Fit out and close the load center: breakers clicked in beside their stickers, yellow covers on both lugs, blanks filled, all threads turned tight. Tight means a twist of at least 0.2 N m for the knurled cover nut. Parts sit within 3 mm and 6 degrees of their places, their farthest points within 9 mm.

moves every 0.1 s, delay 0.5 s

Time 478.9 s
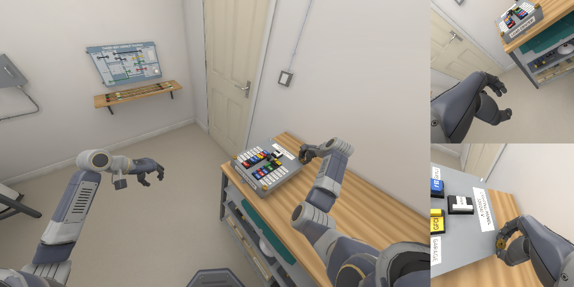C544 R619650371500600500520500598015t510532623i524561625m506564625r490542557l478541551e575620284 L437635331500600500425500433035t515478625i524428625m506428625r490459565l479461559e401619249 E497543

hold
R503498499500507499500t516533485m500485494
R503498499500513499500
R503498498500516500500
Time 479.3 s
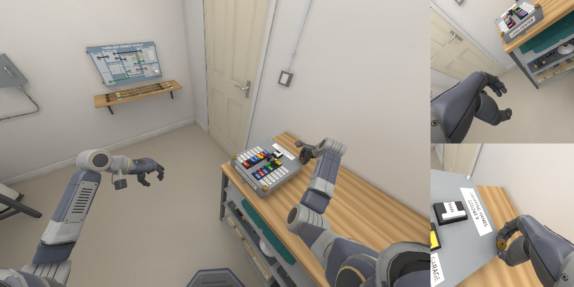C544 R619650371500600500537500593014t508533623i524560625m506564625r490543556l478542551e572622284 L437635331500600500425500433035t515478625i524428625m506428625r490459565l479461559e401619249 E497543

R503499498500515500500t518533485
R501499499500509500500t518533485i496483493
hold
hold
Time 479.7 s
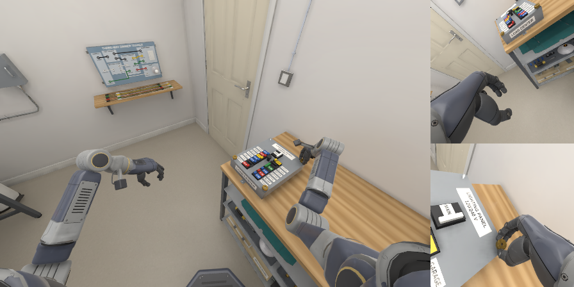C544 R619650371500600500545500589015t507533623i524560625m506564625r490543556l478542551e571622284 L437635331500600500425500433035t515478625i524428625m506428625r490459565l479461559e401619249 E497543

R500499499500508500500t519533484i497482492
R499499499500515500500
R498499500500517500500i497480492m499490495
R498499501500517500500
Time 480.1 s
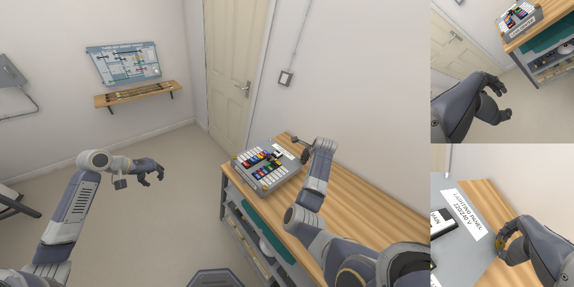C544 R620650371500600500557500582015t509533623i524562625m507563625r490543556l478542551e570622284 L437635331500600500425500433035t515478625i524428625m506428625r490459565l479461559e401619249 E497543

R498499501500518500500t520533484i495479491m499492496
R498499501500518500500
R498498501500517500500
R499498501500516500500
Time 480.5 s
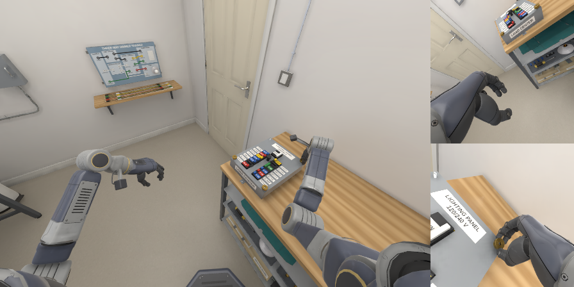C544 R620650371500600500570500572013t509533623i526562625m506560623r490543556l478542551e568622285 L437635331500600500425500433035t515478625i524428625m506428625r490459565l479461559e401619249 E497543

R499498501500511500500i492478490
Rm501498500
Rt509531486i496481493m500494498
hold
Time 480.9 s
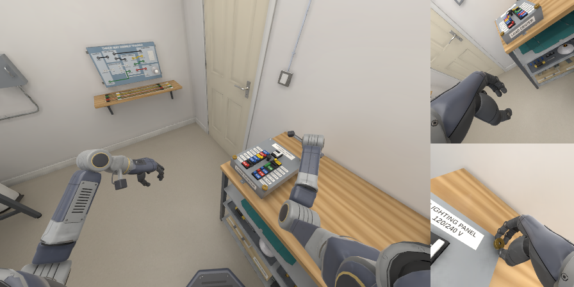C544 R620650371500600500585500553010t507535622i528562625m505560623r490543556l478542551e566620288 L437635331500600500425500433035t515478625i524428625m506428625r490459565l479461559e401619249 E497543

R494497507t508526488
R493490508501495500500t508514494i500490497m500501500r500499502l500499501
R491484507500490500500t505490502i500504500m501509502r500498506l501498506
R490482506501487500500t503473505i501513501m501515503r500497507l501498505
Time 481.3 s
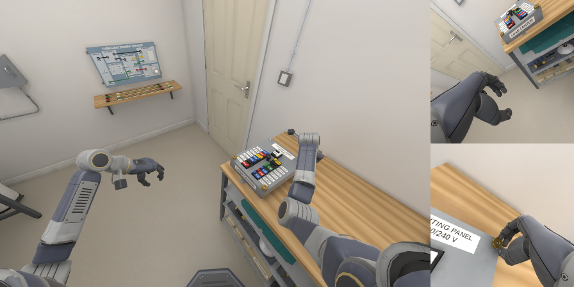C544 R621650370500600500590500543001t511540621i519561624m505553621r490543556l478542551e566620289 L436635331500600500425500433035t515478625i524428625m506428625r490459565l479461559e401619250 E497543

R491485503501487500500t505470506i501515501m501514503r500499507l500499504
R498493498500488500500t501480503i501511501l500500502
R501498498500488501500t500492501r500501503l500500502
R502501498500487501500r500500502
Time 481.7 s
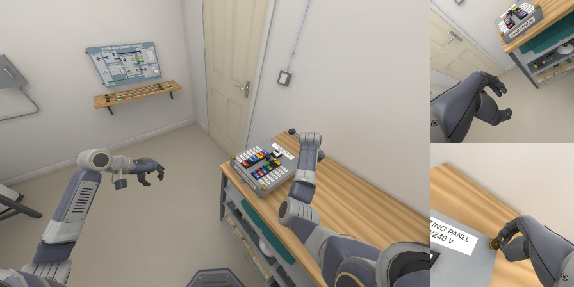C544 R621648370500600499588500548000t511549619i523559624m505558623r490542558l478540552e565619289 L436635331500600500425500433035t515478625i524428625m506428625r490459565l479461559e400619249 E497543

R502500498500487500500l500500502
R500500499500488500500
R499499499500488500500
R499499499500488500500t500501500l501500501
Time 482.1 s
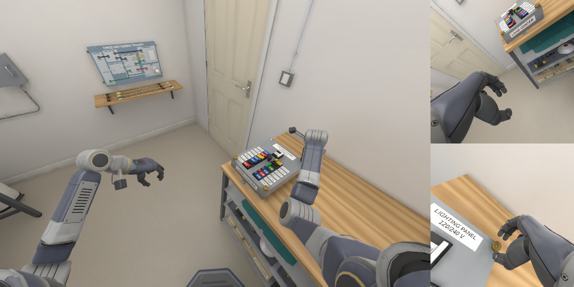C544 R620644371500600500577500564036t515521624i524573625m506572625r490541565l478539557e568620288 L437635331500600500425500433035t515478625i524428625m506428625r490459565l479461559e402619249 E497543

R500499499501488500500
R500499499501488500500
R500499498500488500500
R500500499500488500500
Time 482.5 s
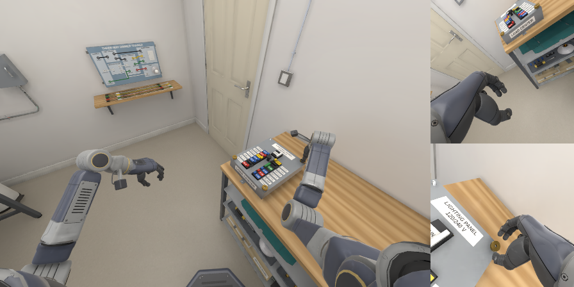C544 R620644371500600500563500577037t515520624i524573625m506572625r490540566l478539559e569620286 L437635331500600500425500433035t515478625i524428625m506428625r490459565l479461559e401619249 E497543

R500500499500488500500
R500499499500488500500
R499499499500488501500
R500499499500488501500
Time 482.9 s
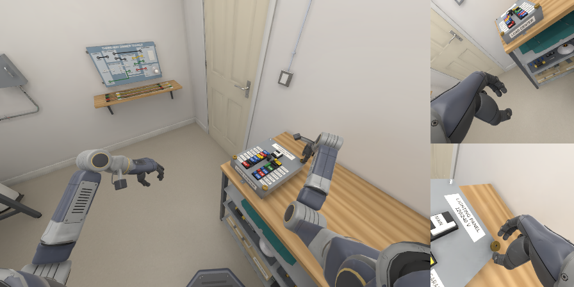C544 R620644371500600500548500588036t515521624i524573625m506572625r490540566l479539559e571621286 L437635331500600500425500433035t515478625i524428625m506428625r490459565l479461559e401619249 E497543

R500499499500488500500
R500499499500488500500
R500500498500488500500
R500499498500488500500
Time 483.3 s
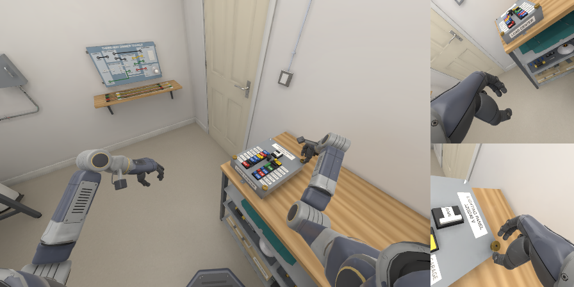C544 R619644371500600500531500595036t515521624i524573625m506572625r490540566l479539559e573620286 L437635331500600500425500433035t515478625i524428625m506428625r490459565l479461559e401619249 E497543

R499500499500488500500
R500503499500489500500
R500506499501490500500
R500511499
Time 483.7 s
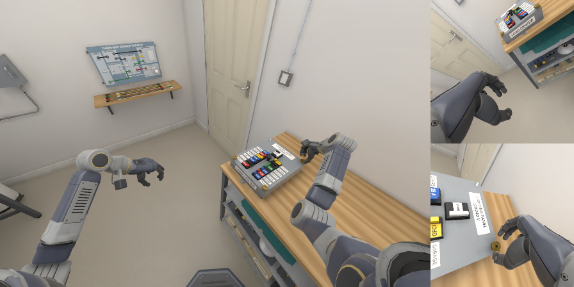C544 R620644371500600500513500599036t515521624i524573625m506572625r490540566l479539559e576618286 L437635331500600500425500433035t515478625i524428625m506428625r490459565l479461559e401619249 E497543

R500514499
R500509498
R500502499500500500500
R500499499
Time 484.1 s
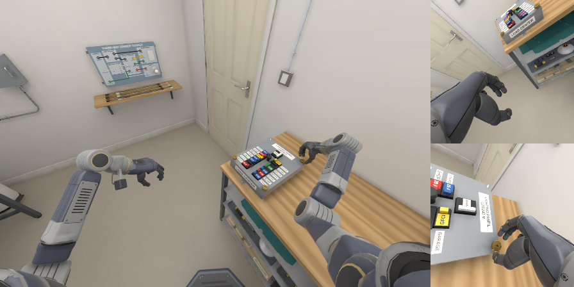C544 R619645371500600500496500600036t515521624i524573625m506572625r490540566l479539559e579617287 L437635331500600500425500433035t515478625i524428625m506428625r490459565l479461559e401619249 E497543

hold
hold
hold
Rt500505500i500495500m500495500
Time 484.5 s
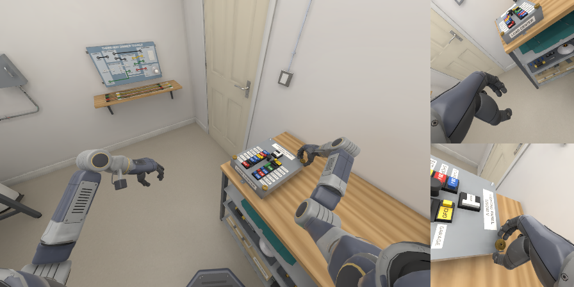C544 R619650371500600500495500600036t515521624i524573625m506572625r490540566l479539559e579618286 L437635331500600500425500433035t515478625i524428625m506428625r490459565l479461559e401619249 E497543

hold
Rm500495500
Rt500504500i500495500m500495500
Rt500504500m500495500
Rt500504500i500495500m500495500
Rt500504500i500495500m500500499
Rt500499500i500495500
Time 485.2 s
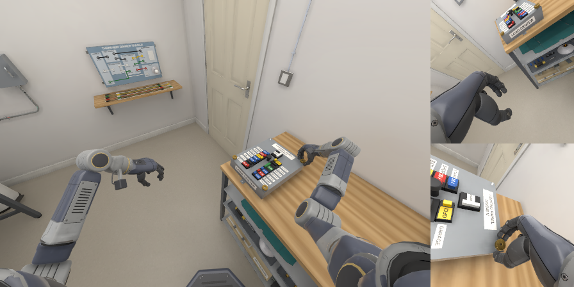C544 R619649371500600500495500600027t515526624i524568625m506568625r490540566l479539559e579618286 L437635331500600500425500433035t515478625i524428625m506428625r490459565l479461559e401619249 E497543

Ri500495500
Rt501512496i499495498m500492497r500500499l500500499
Rt502523492i498490496m500487496r500500497l500500497
Rt502524492i497490496m500487496
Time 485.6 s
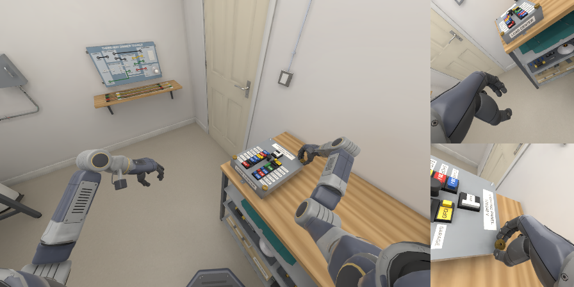C544 R619649371500600500495500600020t515529625i524563625m506565626r490540566l479539559e579617286 L437635331500600500425500433035t515478625i524428625m506428625r490459565l479461559e401619249 E497543

Rt502524492i498489496r500500497
Rt502523492m499487495r500500497l501501498
Rl501501498
Rr500500497l500501498
hold
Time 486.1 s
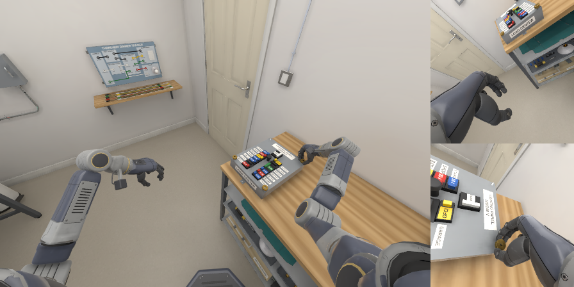C544 R619650371500600500495500600016t515531624i524560625m506564625r490540564l479539557e579618286 L437635330500600500425500433035t515478625i524428625m506428625r490459565l479461559e401619248 E497543

Rr500500497l500500498
R500499499500503500500
R500499499500509500500t502524491i497489496m500486494r499501498l500501498
R500499499500513500500t502525491r499501498l500501498
R500499499500515500500t503526490
R500499499500515500500t505529488i497487495m499484493r500501499
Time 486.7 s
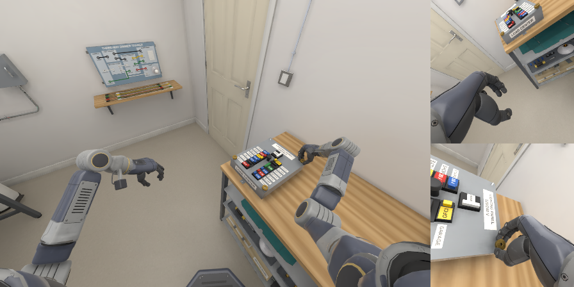C544 R619649371500600500495500600016t515531624i524560625m506564625r491540560l479541554e579618286 L437635331500600500425500433035t515478625i524428625m506428625r490459565l479461559e401619249 E497543

R501499499500515500500t507532486i497486494m499482492r500502499
R501499499500515500500
R501499499500515500500t510532486m500482491
R502499499500512500500
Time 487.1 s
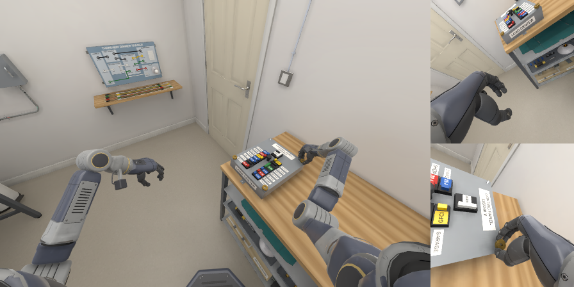C544 R619649371500600500509500600016t513531624i524560625m506564625r490541557l478541552e576620285 L437635331500600500425500433035t515478625i524428625m506428625r490459565l479461559e401619249 E497543

hold
Rt514532486
hold
hold
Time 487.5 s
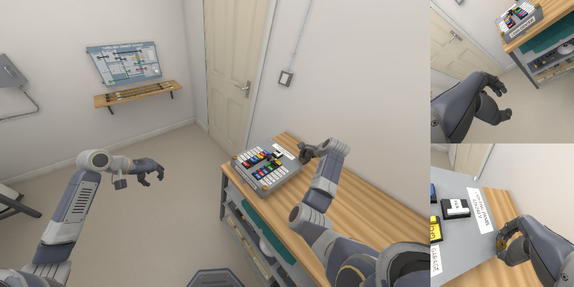C544 R619650371500600500531500595014t509532623i524559624m505564625r490543556l478542551e573621284 L437635331500600500425500433035t515478625i524428625m506428625r490459565l479461559e401619249 E497543

R503499498500508499500t515532486m501481491
R504499498500514499500
R504499498500511500500t516532486
Rt517532485
hold
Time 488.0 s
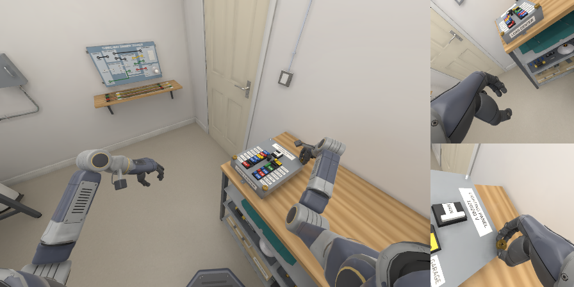C544 R619650371500600500537500593014t508532623i524559624m504564625r490543556l478542551e572622284 L437635330500600500425500433035t515478625i524428625m506428625r490459565l479461559e401619248 E497543

Rt519533485m498479490
R501500499500500500500
Rt520533485
hold
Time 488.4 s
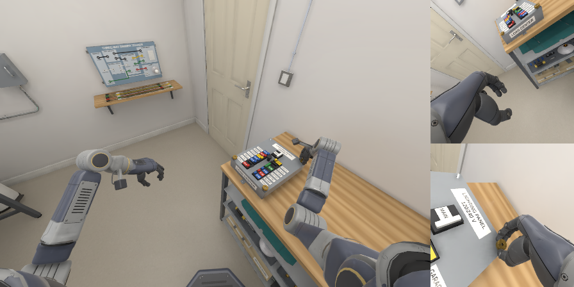C544 R619650371500600500549500587014t508532623i525558624m507564625r490543556l478542551e571622284 L437636330500600500425500433035t515478625i524428625m506428625r490459565l479461559e402619248 E497543

Rt521533484m498479489
R500500499500500500500
hold
hold
Rt509529486m497477488
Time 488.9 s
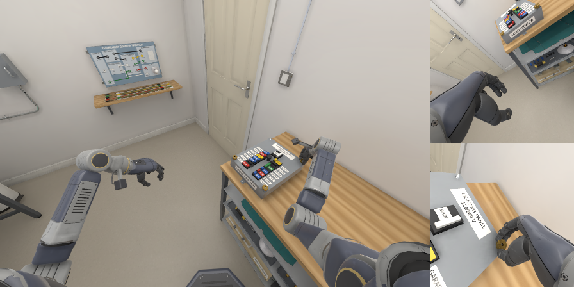C544 R619650371500600500548500588014t508532623i525558624m507564625r490543556l478542551e570622284 L437635331500600500425500433035t515478625i524428625m506428625r490459565l479461559e401619249 E497543

Rt491512495i498488496m497484494
Ri498487495
Rt491511495m498486495
Rt493512493i498486495m500484493
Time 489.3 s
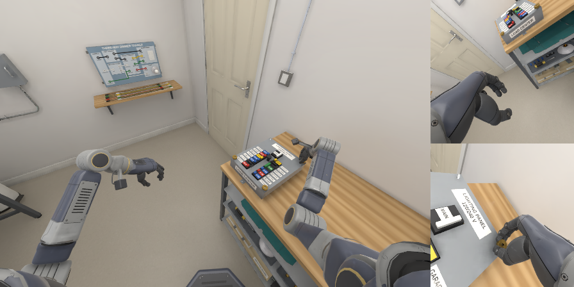C544 R619650372500600501547499588000t529550617i523556623m508562624r490543556l478542551e570622284 L437636330500600500425500433035t515478625i524428625m506428625r490459565l479461559e401619248 E497543

Rt495510493
Rt493501498i499493498m500490495r500499502l500500501
Rt490482504i501507501m499502498r500499503l500499503
R498500494t489469506i501517502m499511500r500498508l501498507
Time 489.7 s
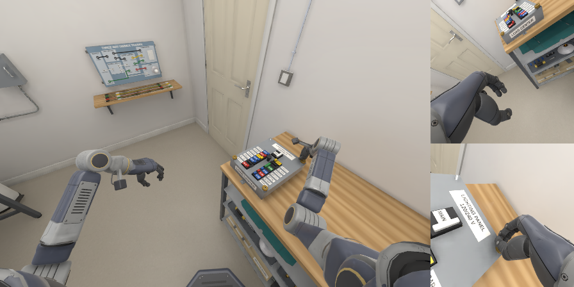C544 R619649372500600501548499588000t527552617i522557624m505560625r490543556l478542551e570622283 L437635330500600500425500433035t515478625i524428625m506428625r490459565l479461559e401619248 E497543

Rt488466507i502517502m500513500r500499505l501498506
Rt486464507i501511501m499512501
Rt488474503m499504501r500500502l500500502
Rt497495501i501500500r500500502l500500502
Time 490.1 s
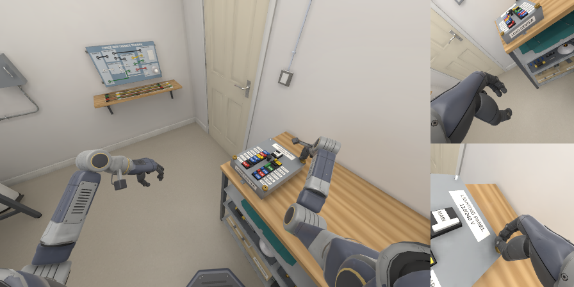C544 R619649372500600501548499588000t527551616i521557624m507560625r490542558l478541552e570622283 L436635330500600500425500433035t515478625i524428625m506428625r490459565l479461559e401619247 E497543

Rt502505500m500498500r500500502
Rt504509501i500499500r500500502
Rt503508500i500499499
Rt504513499i499493499m500495499r500499500l500500499
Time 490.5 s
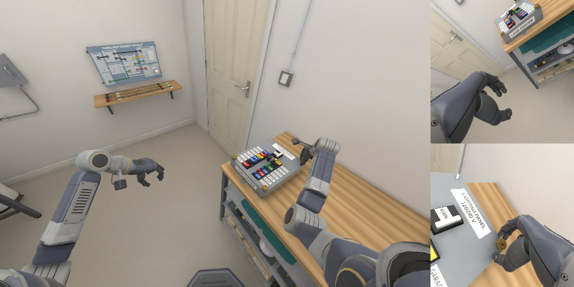C544 R619649371500600500548500588044t513514623i523574626m506574625r490541563l479539558e570622284 L437635331500600500425500433035t515478625i524428625m506428625r490459565l479461559e401619249 E497543

Rt504526494i499487496m500489496r500500497l500500497
Rt506537489i498479494m499484494l501500497
Rt507530491i498481495m499489496r500500497
R498497500t503491503i501506501m500509503r500500502l500500502
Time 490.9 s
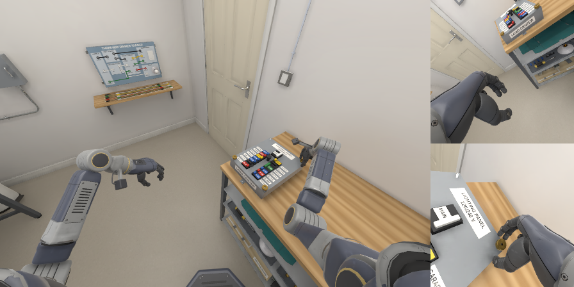C544 R619650371500600500548500588042t512515624i524573626m506572625r490541566l479539560e570622284 L437635331500600500425500433035t515478625i524428625m506428625r490459565l479461559e401619249 E497543

R500490499500502500500t503489503i501511502m501511503r500500502l500500502
R502481499t504488503i501511502m501511503r500500502
R508472501500502500500t501494501i500505501m500504501r500500502l500500501
R516468504500502500500t499500500i500499500m500499500
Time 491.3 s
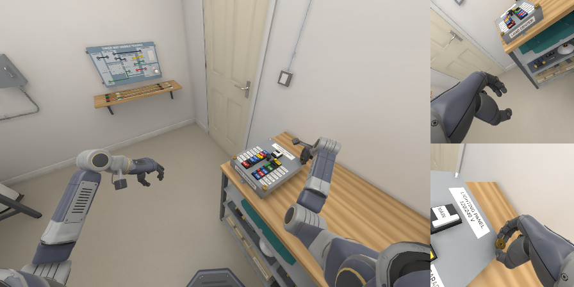C544 R619650371500600500548500588017t513531622i523563624m506564622r490540563l479539557e570622284 L436635331500600500425500433035t515478625i524428625m506428625r490459565l479461559e401619249 E497543

R525475508500503500500 L501499499
R531486510500504500500
R527494509500503500500t500501500m500499500
R518497506
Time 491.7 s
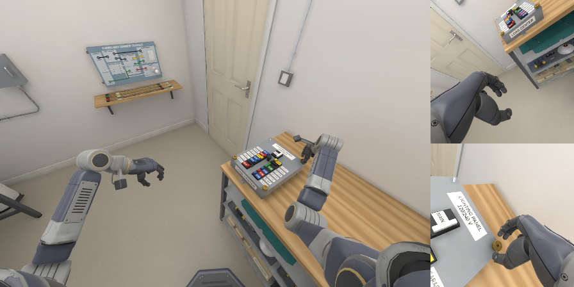C544 R621643372500600500550500587040t516520625i524574626m506575626r490540565l479539559e572620286 L437635331500600500425500433035t515478625i524428625m506428625r490459565l479461559e401619249 E497543

R508499503501501500500
R502499500
hold
hold
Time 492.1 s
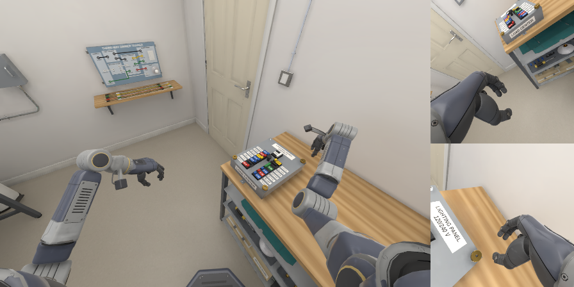C544 R632635376500600500554500584036t515521625i524572626m506572626r490540566l478539559e578611293 L437635331500600500425500433035t515478625i524428625m506428625r490459565l479461559e401619249 E497543

B500500499
B499497493
B496491483
R501500498500500500500 B493485471
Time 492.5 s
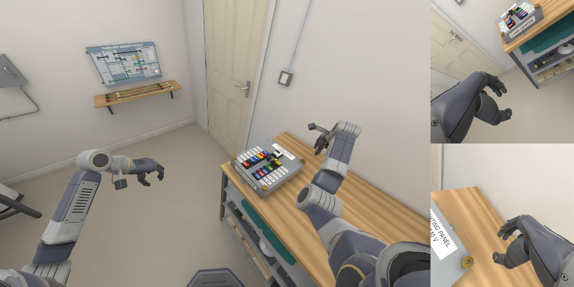C544 R635635377500600500555500584035t515522625i524572626m506572626r490540566l478539559e580609294 L437635331500600500425500433035t515478625i524428625m506428625r490459565l479461559e401619249 E497543

B491479459
B489474448
B486470439
B484468433
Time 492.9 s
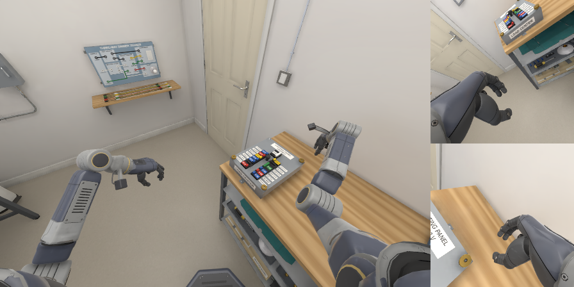C544 R635635377500600500555500584035t515522625i524572626m506572626r490540566l478539559e581609293 L437636330500600500425500433035t515478625i524428625m506428625r490459565l479461559e403619248 E497543

B483465428
B482464425
B481463423
R500499499 B482464424
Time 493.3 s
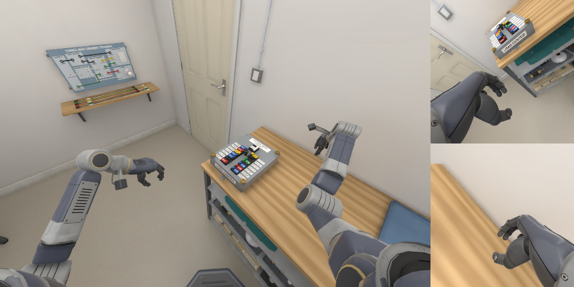C544 R635636376500600500555500584035t515522625i524572626m506572626r490540566l478539559e580609293 L437635330500600500425500433035t515478625i524428625m506428625r490459565l479461559e401619248 E497543

B483465428
B485468434
B486471441
B488476449
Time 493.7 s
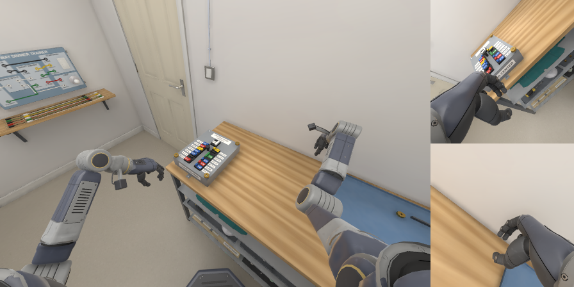C544 R634636376500600500555500584035t515522625i524572626m506572626r490540566l478539559e579609293 L437635330500600500425500433035t515478625i524428625m506428625r490459565l479461559e401619248 E497543

B491481460
B494486472
B497492484
hold
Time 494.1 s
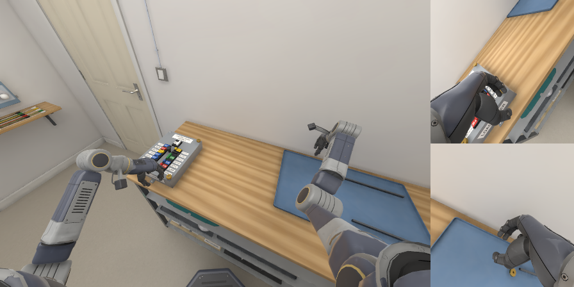C544 R634636377500600500555500584035t515522625i524572626m506572626r490540566l478539559e579609294 L436635331500600500425500433035t515478625i524428625m506428625r490459565l479461559e400619249 E497543

hold
hold
hold
hold
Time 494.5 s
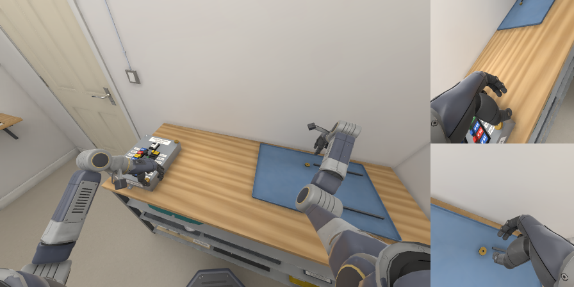C544 R634636377500600500555500584035t515522625i524572626m506572626r490540566l478539559e578609294 L436635331500600500425500433035t515478625i524428625m506428625r490459565l479461559e400619249 E497543

hold
hold
hold
hold
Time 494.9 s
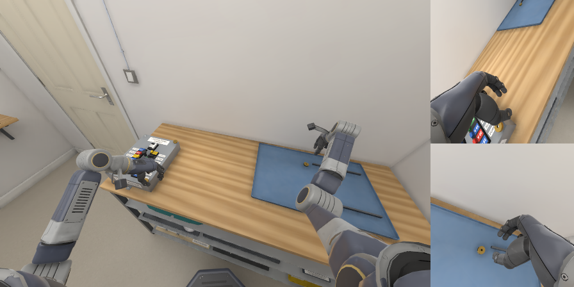C544 R634635377500600500555500584035t515522625i524572626m506572626r490540566l478539559e580609294 L437635331500600500425500433035t515478625i524428625m506428625r490459565l479461559e402619249 E497543

R499509499
R499522500
R499536501
R498543501
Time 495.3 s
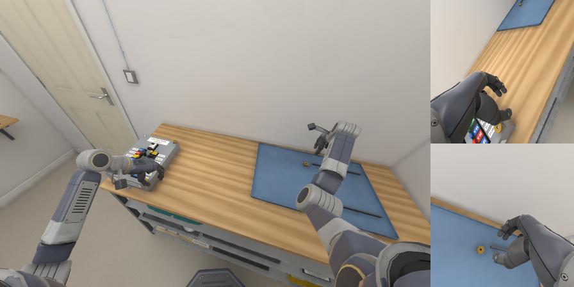C544 R634635377500600500555500584035t515522625i524572626m506572626r490540566l478539559e579609294 L437635331500600500425500433035t515478625i524428625m506428625r490459565l479461559e401619249 E497543

R498545500
R499541500
R499531499
R499520499
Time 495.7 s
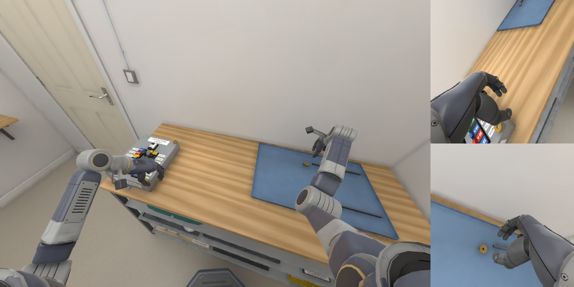C544 R634644377500600500555500584035t515522625i524572626m506572626r490540566l478539559e579611292 L437635331500600500425500433035t515478625i524428625m506428625r490459565l479461559e401619249 E497543

R500509499
R500502499
hold
R500499499500499500500
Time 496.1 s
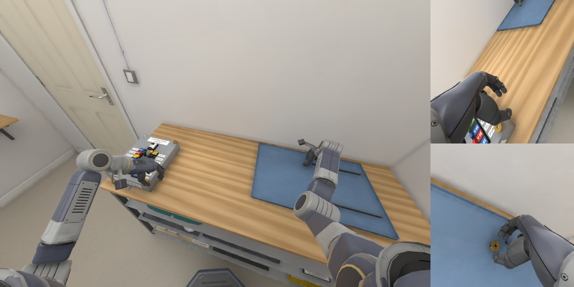C544 R633662378500600500555500584035t515522625i524572626m506572626r490540566l478539559e578614290 L437635331500600500425500433035t515478625i524428625m506428625r490459565l479461559e401619249 E497543

hold
hold
hold
hold
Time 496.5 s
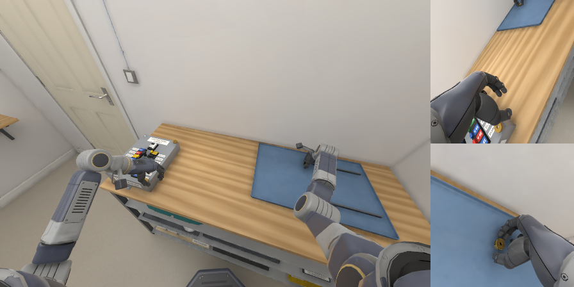C544 R633665378500600500555500584035t515522625i524572626m506572626r490540566l478539559e578614290 L437635331500600500425500433035t515478625i524428625m506428625r490459565l479461559e401619249 E497543

hold
R500498498
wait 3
Rt500509500i500491500m500491500
Rt500513500i500487500m500487500
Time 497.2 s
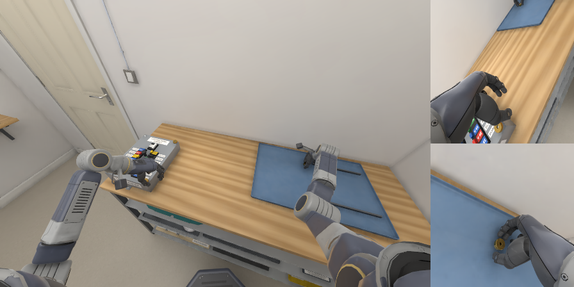C544 R634665378500600500554500584035t515522625i524572626m506572626r490540566l478539559e578614290 L437635331500600500425500433035t515478625i524428625m506428625r490459565l479461559e401619249 E497543

Rt500510500i500491500m500491500
Rt500505499i499497499m500498499r500500499
Rt501510497i499496498m500498498r500500497l501500498
Rt502515495i499494497m500495497
Rr500500497l501501497
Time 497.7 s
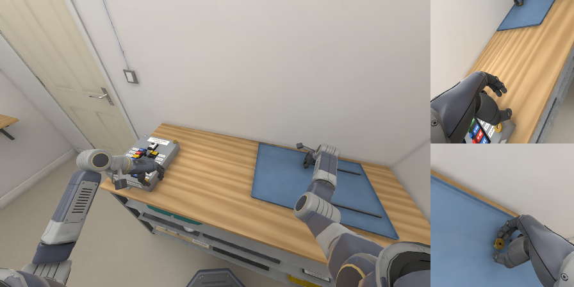C544 R634665378500600500554500584022t515528625i524565626m506565626r490540566l478539559e578614290 L437635331500600500425500433035t515478625i524428625m506428625r490459565l479461559e401619249 E497543

Rt502514495i498491497m499493497r500500497
Rt501514496i498490498r500500497l501500498
Rr500500497l500500498
Rr500500497l500500498
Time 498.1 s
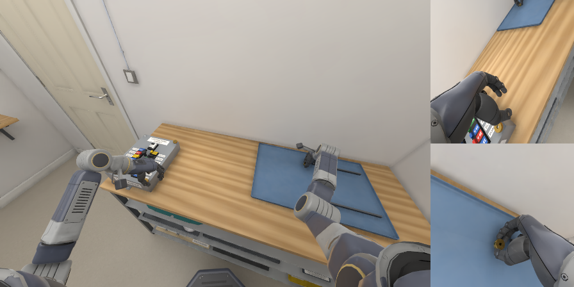C544 R634665378500600500554500584018t515531624i524564626m506563625r490540564l479539558e578614290 L437635331500600500425500433035t515478625i524428625m506428625r490459565l479461559e401619249 E497543

hold
R500495499t502514496r500501497l500501498
R500488499
R500476499
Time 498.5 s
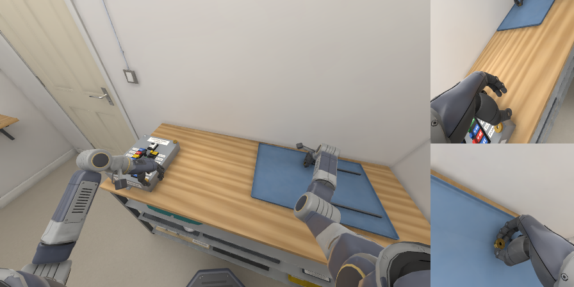C544 R634665378500600500554500584017t515531624i524564626m506563625r490540561l479540555e578614290 L437635331500600500425500433035t515478625i524428625m506428625r490459565l479461559e401619249 E497543

R499464499m500494498r499501499l500501498
R499456499
R500453498
R502456492500495500500r500501499
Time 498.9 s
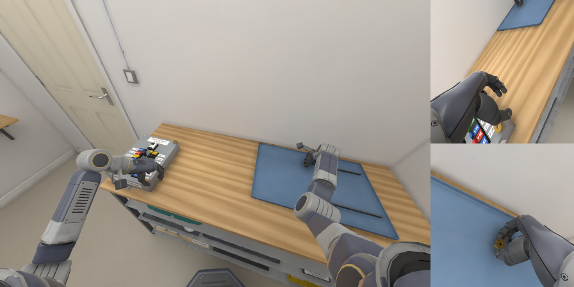C544 R634663378500600500554500584017t514531624i524564626m506562625r491541558l479541553e578614290 L437635331500600500425500433035t515478625i524428625m506428625r490459565l479461559e401619249 E497543

R505462483500486500500
R509474473500480500500
R511487468500476500500
R510497470500477501500
